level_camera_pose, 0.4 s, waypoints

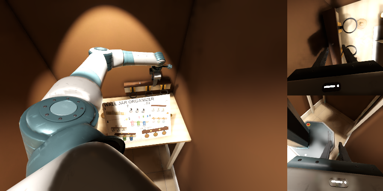R 218 950 -123, -24 81 54, 85 -10 52, 30. L 78 636 768, -4 94 34, 11 34 -93, 59. Base. Head 48 46. Camera 1651, 0 72 69, 100 0 0
R554737219476581554585490552030 L520659442496594534511534407059 B500500500 E500500

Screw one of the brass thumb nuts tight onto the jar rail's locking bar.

L534659425517597519478523405049
